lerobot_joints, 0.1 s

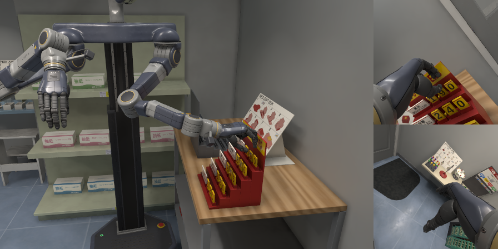R joints 44 80 -60 102 56 -96 44, 532 -192 415, 0 0 -100, 100 0 0, 96, tips 15 -12 123, 21 106 124, 4 106 125, -13 107 122, -28 104 102. L joints -43 57 91 77 -135 -47 83, 517 433 240, 2 63 -78, -14 -77 -62, 22, tips 15 -30 124, 24 -64 126, 7 -69 126, -10 -40 64, -21 -39 59. Torso joints 707. Base. Camera 1415 -48 700, -91 24 -35, 25 97 1
{"right_j1.pos": 43.7, "right_j2.pos": 79.9, "right_j3.pos": -59.7, "right_j4.pos": 101.6, "right_j5.pos": 55.9, "right_j6.pos": -96.5, "right_j7.pos": 43.9, "right_grip.pos": 100, "right_thumb_x.pos": 14.9, "right_thumb_y.pos": -12.0, "right_thumb_z.pos": 123.1, "right_index_x.pos": 21.1, "right_index_y.pos": 105.6, "right_index_z.pos": 124.2, "right_middle_x.pos": 3.9, "right_middle_y.pos": 106.3, "right_middle_z.pos": 125.3, "right_ring_x.pos": -12.6, "right_ring_y.pos": 106.7, "right_ring_z.pos": 121.6, "right_little_x.pos": -28.2, "right_little_y.pos": 104.4, "right_little_z.pos": 102.2, "left_j1.pos": -42.8, "left_j2.pos": 56.5, "left_j3.pos": 90.9, "left_j4.pos": 77.3, "left_j5.pos": -135.0, "left_j6.pos": -46.7, "left_j7.pos": 83.0, "left_grip.pos": 23, "left_thumb_x.pos": 15.5, "left_thumb_y.pos": -30.1, "left_thumb_z.pos": 124.1, "left_index_x.pos": 23.8, "left_index_y.pos": -64.4, "left_index_z.pos": 125.8, "left_middle_x.pos": 6.7, "left_middle_y.pos": -69.4, "left_middle_z.pos": 125.7, "left_ring_x.pos": -9.8, "left_ring_y.pos": -40.1, "left_ring_z.pos": 64.1, "left_little_x.pos": -21.1, "left_little_y.pos": -38.6, "left_little_z.pos": 59.0, "t1.pos": 707.3, "forward.pos": 0.0, "left.pos": 0.0, "turn_left.pos": 0.0}

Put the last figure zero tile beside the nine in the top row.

{"right_j1.pos": 43.7, "right_j2.pos": 80.0, "right_j3.pos": -59.7, "right_j4.pos": 101.6, "right_j5.pos": 56.0, "right_j6.pos": -96.5, "right_j7.pos": 43.9, "right_grip.pos": 100, "right_thumb_x.pos": 14.9, "right_thumb_y.pos": -12.0, "right_thumb_z.pos": 123.1, "right_index_x.pos": 21.1, "right_index_y.pos": 105.6, "right_index_z.pos": 124.3, "right_middle_x.pos": 3.9, "right_middle_y.pos": 106.3, "right_middle_z.pos": 125.3, "right_ring_x.pos": -12.6, "right_ring_y.pos": 106.7, "right_ring_z.pos": 121.6, "right_little_x.pos": -28.2, "right_little_y.pos": 104.3, "right_little_z.pos": 102.2, "left_j1.pos": -49.3, "left_j2.pos": 60.5, "left_j3.pos": 94.2, "left_j4.pos": 81.7, "left_j5.pos": -135.7, "left_j6.pos": -52.6, "left_j7.pos": 75.6, "left_grip.pos": 21, "left_thumb_x.pos": 15.6, "left_thumb_y.pos": -29.9, "left_thumb_z.pos": 124.2, "left_index_x.pos": 23.8, "left_index_y.pos": -64.5, "left_index_z.pos": 125.8, "left_middle_x.pos": 6.7, "left_middle_y.pos": -64.8, "left_middle_z.pos": 125.2, "left_ring_x.pos": -9.8, "left_ring_y.pos": -40.1, "left_ring_z.pos": 65.9, "left_little_x.pos": -21.2, "left_little_y.pos": -38.9, "left_little_z.pos": 58.7, "t1.pos": 707.0, "forward.pos": 0.0, "left.pos": 0.1, "turn_left.pos": 0.0}
